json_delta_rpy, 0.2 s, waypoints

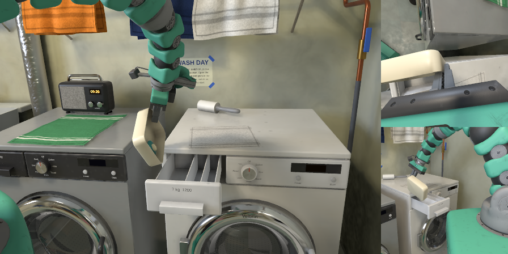R 554 403 963, 0 46 -89, 52 76 39, 2. Camera 140 -446 1221, 52 80 -30, 84 -55 -3

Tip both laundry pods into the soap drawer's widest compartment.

{"arm": {"position": {"x": 9.7, "y": -9.5, "z": -11.0}, "rotation": {"roll": 5.1, "pitch": 6.0, "yaw": 0.3}, "grip": 0.04}}
